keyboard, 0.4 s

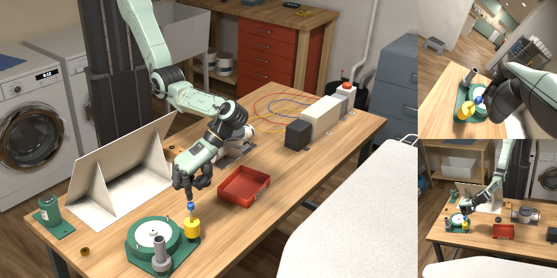R -65 785 958, -14 99 -8, -84 -16 -51, 0, tips 28 53 97, 23 58 149, 8 53 90, -14 48 80. Base. Camera 1819, -1 53 85, 100 1 0

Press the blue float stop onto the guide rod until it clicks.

> f4 j1
